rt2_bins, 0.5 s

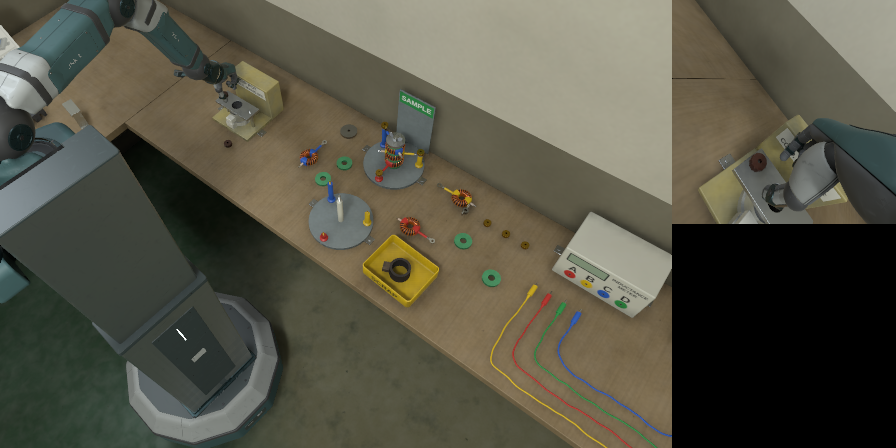R 280 -590 106, 0 0 -100, 33 -94 0, 26, tips 15 19 124, 15 75 125, 6 44 74. Base. Camera -831 28 1279, 39 -35 -85, -73 -68 -5

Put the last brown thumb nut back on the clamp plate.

0 80 182 128 129 128 115 184 128 128 128 128 128 128 128 128 128 128 128 128
